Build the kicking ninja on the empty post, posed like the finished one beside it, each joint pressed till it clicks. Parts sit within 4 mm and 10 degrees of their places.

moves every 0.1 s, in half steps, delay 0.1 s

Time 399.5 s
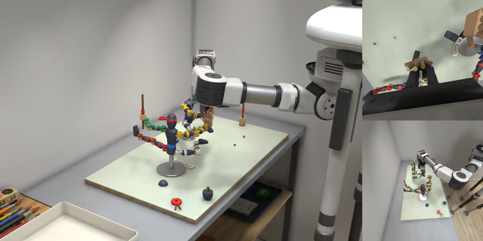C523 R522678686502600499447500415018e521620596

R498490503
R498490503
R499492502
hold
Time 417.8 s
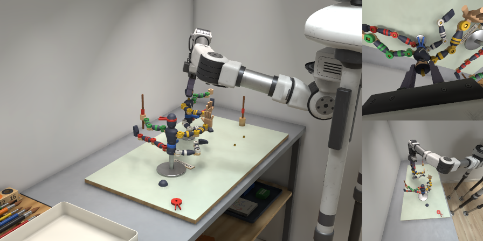C523 R507665715479598500501500400033e523612625

R500514500
R500518500
hold
hold
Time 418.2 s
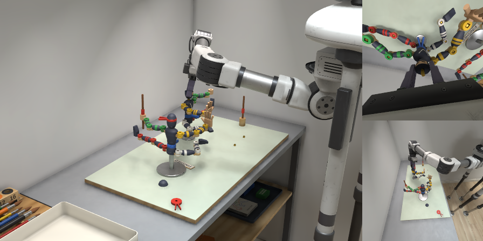C523 R507666715478598500501500400033e523613624

R500520500
R500522500
hold
R499524502
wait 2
R500516500
R500506500
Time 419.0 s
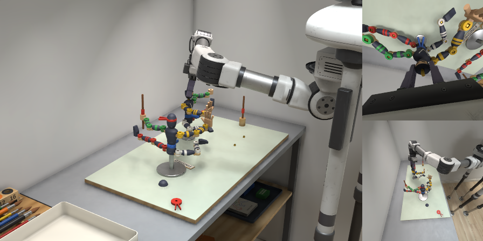C523 R507666715478598500501500400033e523613624

R500492500
R501480498
R501474498500498500500
R501478498
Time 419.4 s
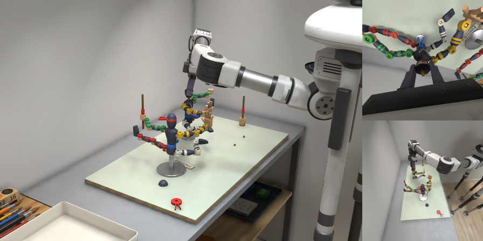C523 R507663715479598500501500400033e524611624

hold
hold
R501500498
hold
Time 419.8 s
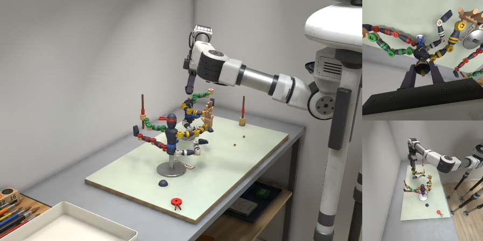C523 R507661715479598499502500400033e524610624

hold
hold
R497510500
R496518502500502497500
R496520502
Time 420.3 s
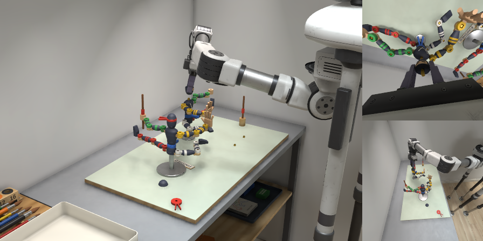C523 R507663714479598499501500400033e524611624

R497516500
R498514499
R500514500
R500514500
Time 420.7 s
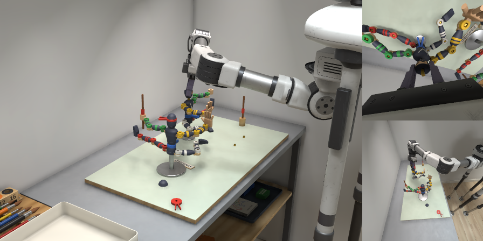C523 R506666715480598499501500400034e523612624

R500518500
R500520500
hold
hold
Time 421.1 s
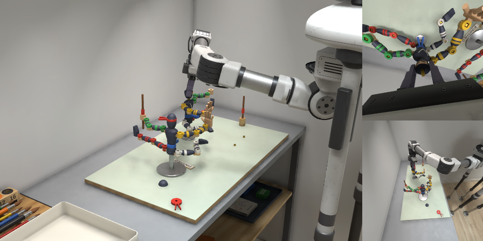C523 R506666715479598500501500400033e523613624

R500506500
R500492500
R503478500500500500500
R506470499500498503500
R506480499
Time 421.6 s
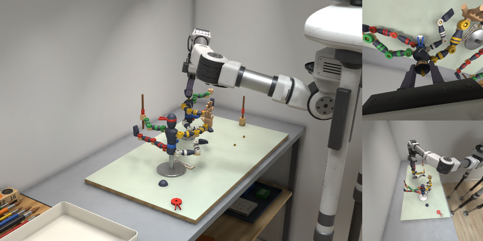C523 R507663715479598500501500400033e524610624

R502494501
hold
hold
hold
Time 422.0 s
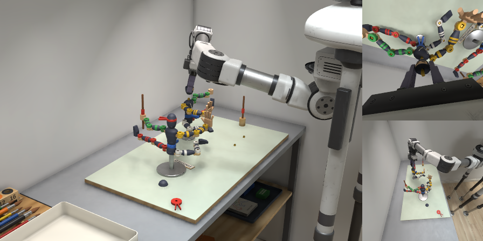C523 R507661715479598499502500400033e524610624

R497510500
R496520499500502497500
R496520499
R497516500
R499514502
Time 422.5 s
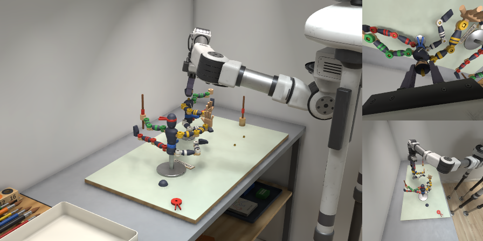C523 R506665714480598499501499400033e523612624

R502514501
R500514500500502500500
R500520500
hold
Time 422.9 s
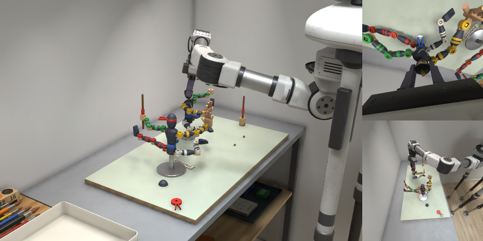C523 R506666715479598500500500400033e523612624

hold
R500514500
R500504500
R503492500498498499500
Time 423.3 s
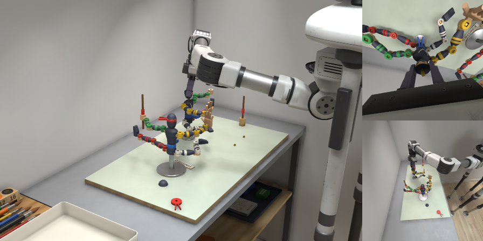C523 R506666715480598500500500400033e523612624

R503480500500498500500
R503474500502498501500
R503480500
R503490500
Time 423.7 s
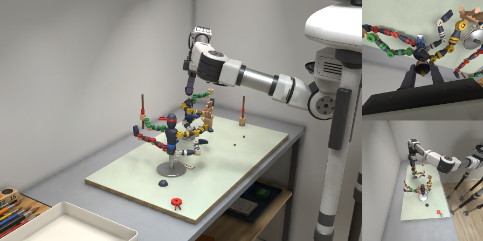C523 R507662714479598500501500400033e524610624

hold
hold
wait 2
R500498500500508500500
R500496500500522500500
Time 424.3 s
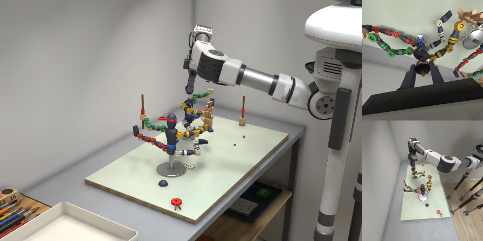C523 R507661714479598500501500400033e524610624

R500494500500544500500
R502494501500562500500
R502498501500566500500e492518477
R500504500500558500500
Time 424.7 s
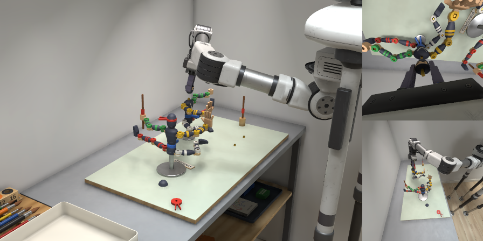C523 R507660715480598507466500406033e523611620

R502508501498542499500
R500506500498526499500
R500502500500514500500
hold
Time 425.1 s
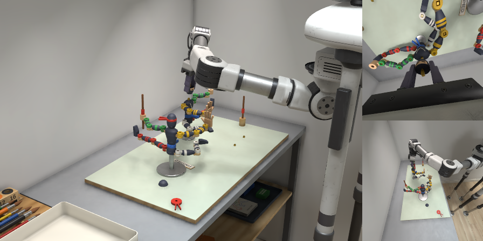C523 R507661715483598511441499419033e522614618

hold
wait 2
R499510502
R498520503500498500500
R498522503
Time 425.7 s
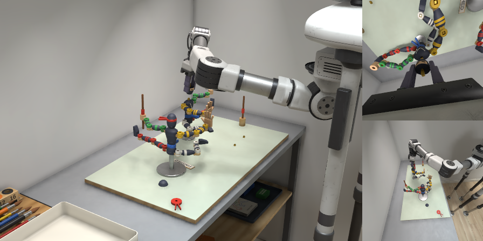C523 R507662715483598512441499420033e522615618

R496518502
R497514500
R500514500
R500514500
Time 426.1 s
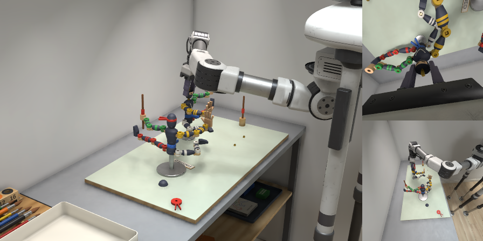C523 R507666715483598512441499419033e522616618

R500512500
R500508500
hold
hold
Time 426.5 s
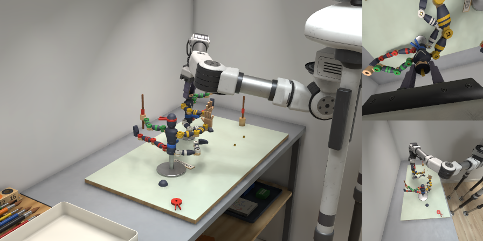C523 R507668715483598512441499419033e521617618

R500510500
R499516502
R499524502
R499530502
R497532500
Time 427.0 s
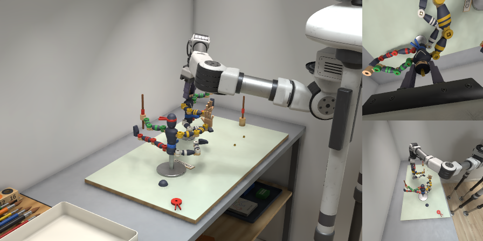C523 R507668715482598512441499419033e521617618

R496534502
hold
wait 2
R499526502
R500518500
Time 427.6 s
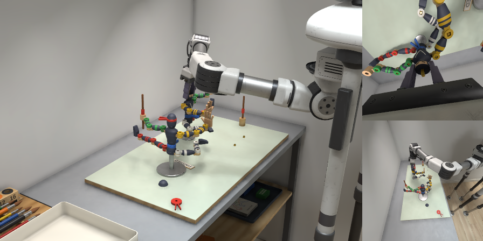C523 R506668715482598513441500419033e521617618

R500510500
R500504500
R500500500
R500498500
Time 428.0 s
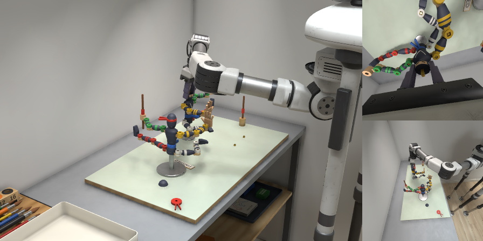C523 R507668715483598512441500419033e521617618

hold
hold
R500498500500498500510
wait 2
R500498500498500499500
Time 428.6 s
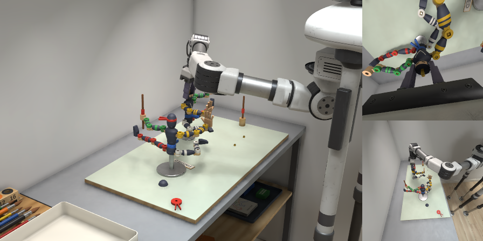C523 R506668715483598512441500419044e521617618

hold
hold
R504488498
R505472496
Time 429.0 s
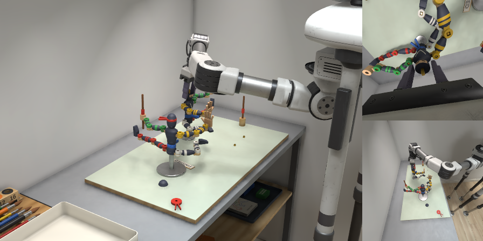C523 R507668715483598512441500419043e521616618

R506456495
R509450492500498500510
R509462474500494500500
R507482453498486499500
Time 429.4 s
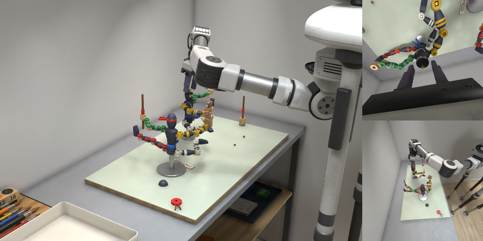C523 R508659714483598512442500418043e522612616

R506496422497476498500
R506504398498468496500
R502508382498462496500
R499510377499458494500
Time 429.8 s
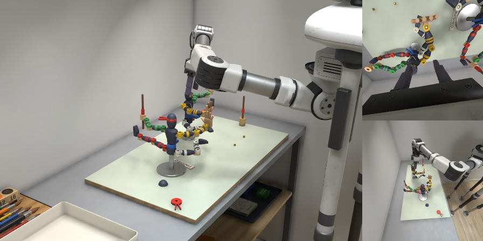C523 R510658696483598507459500409053e523610598

R494512376499458494500
R493514375499458494500e524510393
R494514376498456493500e529510400
R496512378499456494500e537508403
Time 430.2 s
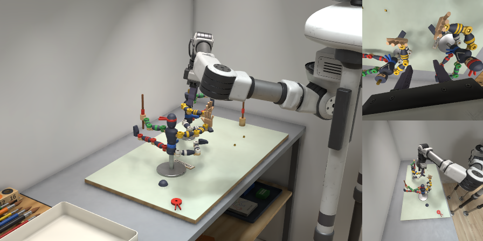C523 R508661669485599502489500401053e528611575

R496514378498458496500
R494516376499458494500
R495522379499458494500
R494530384501458496500
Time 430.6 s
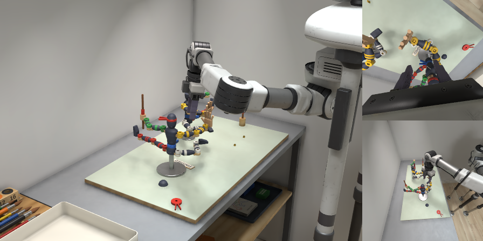C523 R507664643489599498521500402053e539613554

R491542391501458496500
R487552396501456496500
R484564401502456494500
R481574409504458495500
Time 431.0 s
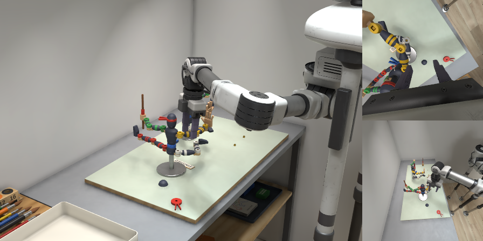C523 R505673619493600496551500414053e551620539

R479582415502458497500
R478586419502458497500
R478588422502458497500
R479588427504460498500
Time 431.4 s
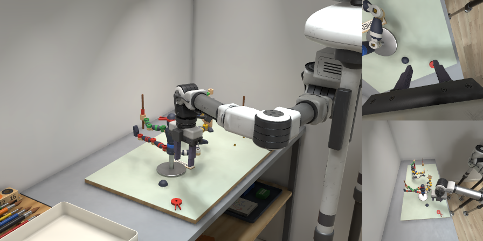C523 R500691601498600497575500434053e560629532

R481578439504466498500e527548483
R484564451502472497500e521544488
R489544467501480498500
R494526478500488500500
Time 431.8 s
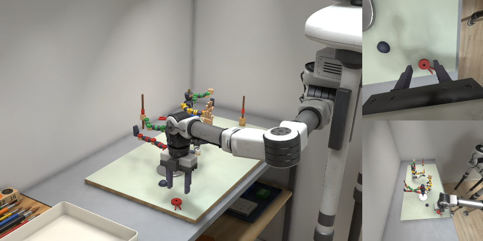C523 R496707589500600500589500454053e564638529

R497510490
R498502499500498500500
hold
hold
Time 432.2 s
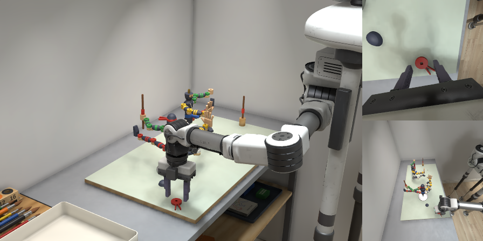C523 R496709587500600500590500457053e565639529

hold
R499510502
R498520503502502501500
R499522502
R500516500
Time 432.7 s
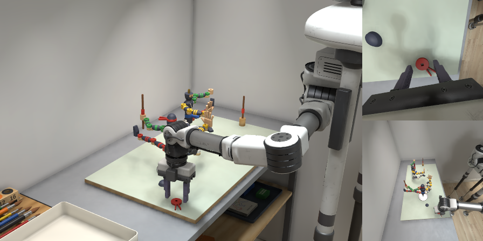C523 R496712587500600501590500456053e564640529

R500510500
hold
hold
R500500500500500500460
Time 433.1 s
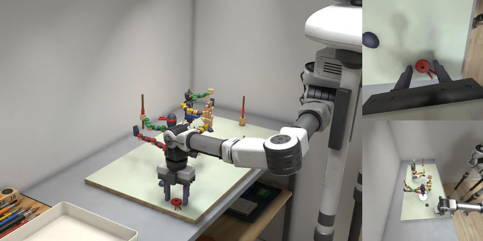C523 R496714587500600500590500456053e564641529

R500500500500500500460
R500500500500500500460
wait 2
R500500500500500500462
hold
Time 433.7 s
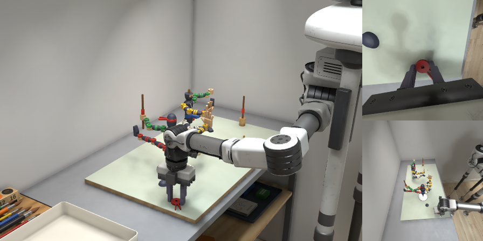C523 R496714587500600500590500456034e564641529

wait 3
R500484500
R502466504500496500500
R504448518500486500500
R509434534498474499500
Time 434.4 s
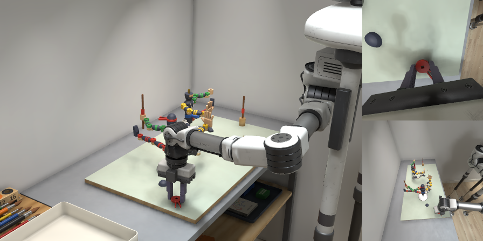C523 R496709588500600500591500459034e564638529

R514426555497456500500
R519422569497442500500
R521422575500438500500
R521422575500436500500e461470529
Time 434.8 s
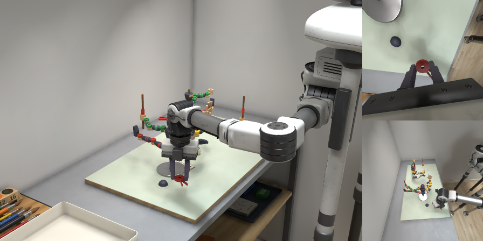C523 R499693600499600499600501492034e558630533

R518424576498436499500e458466533
R518426580498436499500
R515430584498436499500
R513434587500434500500
